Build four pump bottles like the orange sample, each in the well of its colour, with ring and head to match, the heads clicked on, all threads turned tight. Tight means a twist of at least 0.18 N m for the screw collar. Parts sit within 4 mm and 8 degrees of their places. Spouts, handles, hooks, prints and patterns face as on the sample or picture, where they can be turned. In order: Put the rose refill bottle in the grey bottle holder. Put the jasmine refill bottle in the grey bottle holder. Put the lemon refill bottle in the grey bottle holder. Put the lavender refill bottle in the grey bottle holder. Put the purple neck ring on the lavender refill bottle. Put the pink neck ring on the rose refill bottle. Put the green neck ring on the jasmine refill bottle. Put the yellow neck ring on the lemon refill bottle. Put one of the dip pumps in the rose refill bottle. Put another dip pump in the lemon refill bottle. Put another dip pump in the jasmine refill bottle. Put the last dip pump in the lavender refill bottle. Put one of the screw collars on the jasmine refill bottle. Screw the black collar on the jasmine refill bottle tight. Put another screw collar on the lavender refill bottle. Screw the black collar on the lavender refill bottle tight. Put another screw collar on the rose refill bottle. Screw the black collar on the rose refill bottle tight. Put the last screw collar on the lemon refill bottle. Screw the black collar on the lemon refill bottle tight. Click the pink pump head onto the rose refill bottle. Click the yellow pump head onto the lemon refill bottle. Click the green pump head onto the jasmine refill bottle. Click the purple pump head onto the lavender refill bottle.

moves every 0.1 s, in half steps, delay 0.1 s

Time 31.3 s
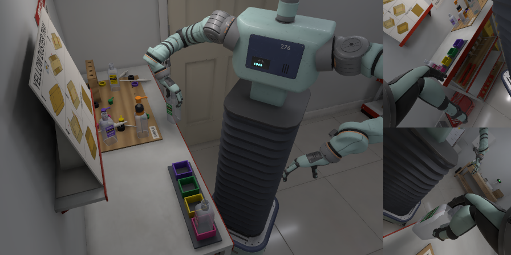C541 R487677494499600501572501431046t513509604i518568605m503568605e495638576 L590675392500600500600500504081t513510603i518411604m503410605e678597396

R550492408499512498500e458540436
R543492404499512498500
R539492402497514500500
R532494400497514500500e458540404
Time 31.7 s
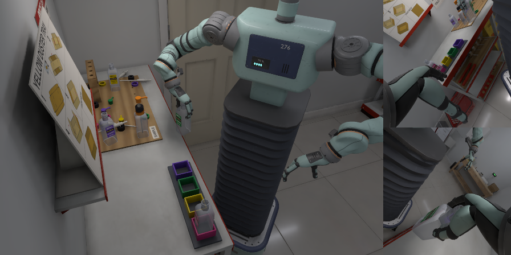C541 R497676474499600501565501424046t513509604i518568605m503568605e485647562 L590675392500600500600500504081t513510603i518411604m503410605e678597396

R528494398497514500500e465542393
R523494395497514500500e474538388
R517496395497514500500e482532388
R510496396499514498500e492524390
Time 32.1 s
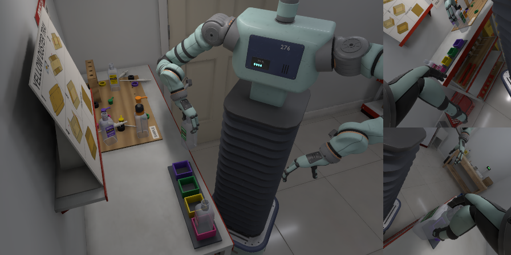C541 R503675451499600500557501418046t513509604i518568605m503568605e476655539 L590675392500600500600500504081t513510603i518411604m503410605e678597396

R507498396499516498500e502522392
R501498395498516501500e508518397
R498502398497518503500
R495504400498522501500
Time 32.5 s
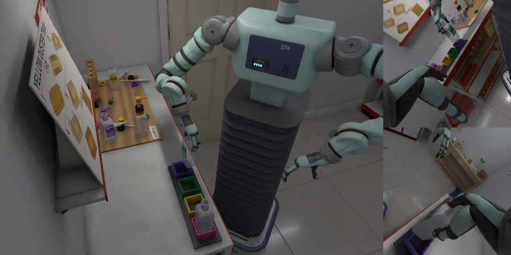C541 R503676428500600501546501411046t513509604i518568605m503568605e476659515 L590675392500600500600500504081t513510603i518411604m503410605e678597396

R493508410498522501500
R493508440497520503500
R495506470497516503500
R498502489498510501500
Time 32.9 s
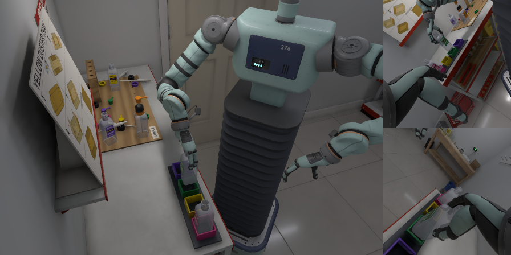C541 R502678411500600500532501405046t513509604i518568605m503568605e479660500 L590675392500600500600500504081t513510603i518411604m503410605e678597396

hold
R500498503
hold
hold
hold
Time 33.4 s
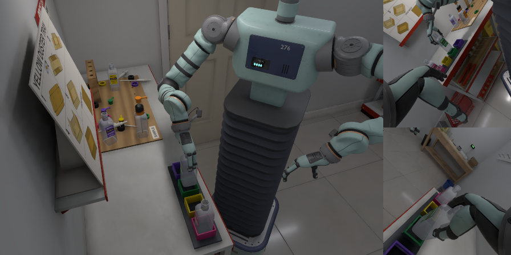C541 R502678410499600500529500404046t513509604i518568605m503568605e480661499 L590675392500600500600500504081t513510603i518411604m503410605e678597397

R500498503
R498498504
hold
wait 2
R500510503500496500500e510510502
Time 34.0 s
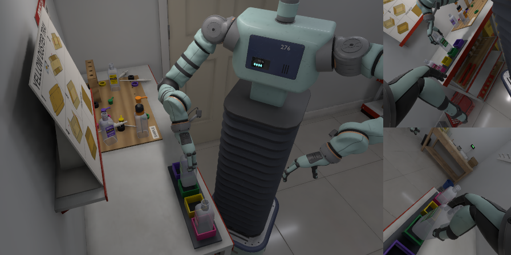C541 R501679411499600500529500404046t513509604i518568605m503568605e480661499 L590675392500600500600500504081t513510603i518411604m503410605e678597397

R501524504500494500500
R501530504
R500530503
R500530503
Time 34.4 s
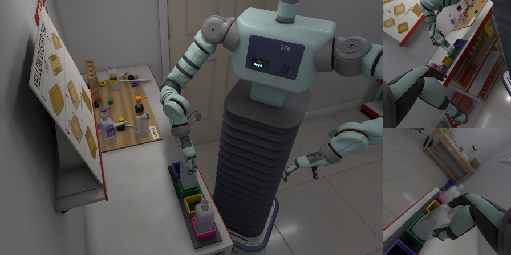C541 R502683411499600500532501405046t513509604i518568605m503568605e482663500 L590675392500600500600500504081t513510603i518411604m503410605e678597397

R500530503t501511499i499493499
R501524502
R501516502
R500508503
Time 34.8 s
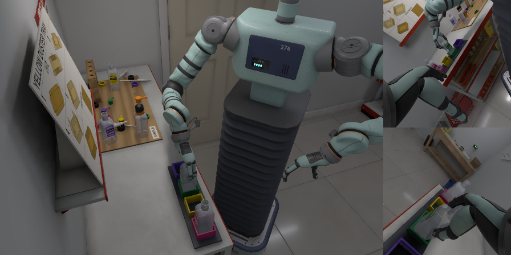C541 R502690411499600500532500405046t513509604i517568605m503568605e484665502 L590675392500600500600500504081t513510603i518411604m503410605e678597397

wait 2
Rt501509500i500495500m500497500
Rt500503500i500498500m500499500
Rt500499500i500501500m500501500
Rt500499500i500501500m500501500
R500496503t500498500i500502500m500502500
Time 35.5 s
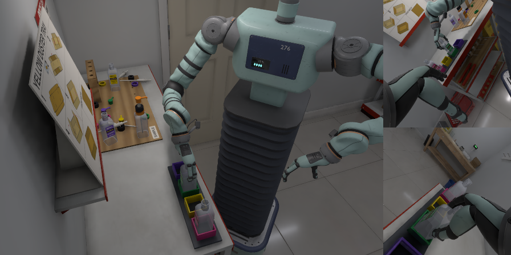C541 R502692411499600500532500405049t513507605i517569605m503569605e485666502 L590675392500600500600500504081t513510603i518411604m503410605e678597397

Rt500498500i500502500m500503500
Rt500496500i500505500m500505500
hold
Rt500499500
hold
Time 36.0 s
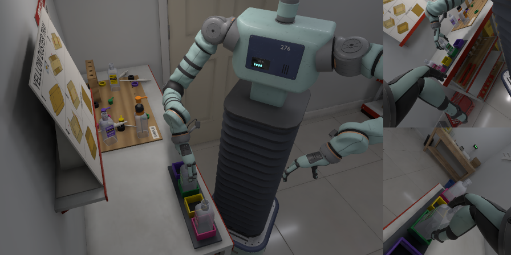C541 R502691411499600500532500405057t513504605i517573605m503573605e485666502 L590675392500600500600500504081t513510603i518411604m503410605e678597397

hold
hold
R501474502t499495500i500506500m500506500
R500448503500502500500t499489500i500511500m500512500
R491428511500514500500t500487499i500511500m500514500
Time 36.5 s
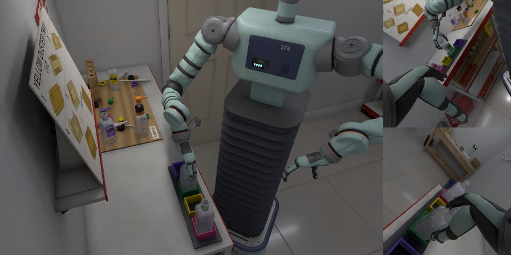C541 R502688411499600500531500405063t513502605i517577605m503577605e484665502 L590675392500600500600500504081t513510603i518411604m503410605e678597397

R483416520500524500500i500509499e476478497
R466416535500528500500e470476511
R454426548500530500500e461470529
R445438562500528500500e460470546
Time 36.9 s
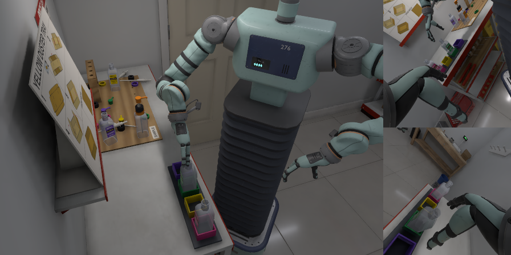C541 R496671416499600500514500401081t513491604i517588605m503589605e478660502 L590675392500600500600500504081t513510603i518411604m503410605e678597397

R437448571502526499500e462468560
R433460575502524499500e468470570
R431468576500524500500e476470579
R434476579500522500500e486474584
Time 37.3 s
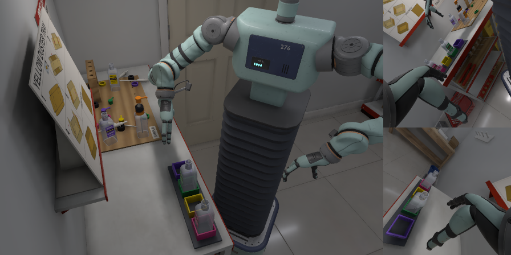C541 R482660432500600500494500400081t513490604i517589604m503589605e470653515 L590675392500600500600500504081t513510603i518411604m503410605e678597396

R435480581500520500500e496476586
R434484582502520499500e506480585
R433486585503520500500e514484583
R435490586501518502500e523488578
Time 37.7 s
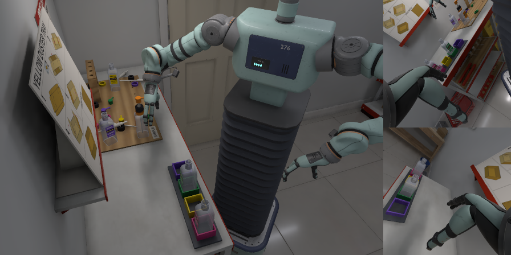C541 R468656449500600500478500402081t513490604i517589604m503589605e469648534 L590675392500600500600500504081t513510603i518411604m503410605e678597396

R436494585501518502500e529494576
R438496587501518502500e534498566
R439498588501518502500e539502559
R440500590500518500500e540502552
